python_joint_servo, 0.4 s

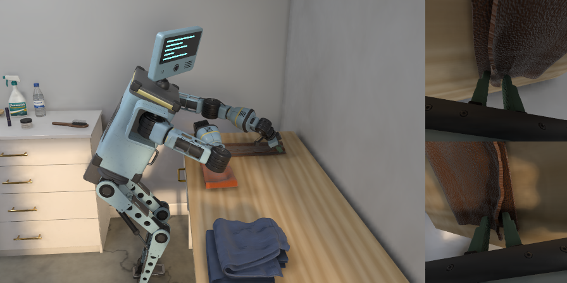R joints 96 24 -87 130 61 -69 105, 316 50 845, 1 51 -86, 0 -86 -51, 22. L joints 110 -14 -96 24 -131 69 41, 756 53 848, 56 33 -76, 0 91 41, 22. Torso joints 379. Base. Camera 141 -2032 1772, 11 92 -38, 99 -11 1
right.servo_j([1.671, 0.418, -1.510, 2.275, 1.069, -1.208, 1.837])
right.gripper.move(0.022)
left.servo_j([1.919, -0.238, -1.671, 0.412, -2.285, 1.200, 0.722])
left.gripper.move(0.022)
torso.move(0.379)
base.move(0.000, 0.000, 0.000)

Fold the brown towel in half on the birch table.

right.servo_j([1.710, 0.448, -1.512, 2.306, 1.119, -1.251, 1.840])
right.gripper.move(0.025)
left.servo_j([1.929, -0.225, -1.632, 0.454, -2.254, 1.191, 0.754])
left.gripper.move(0.025)
torso.move(0.380)
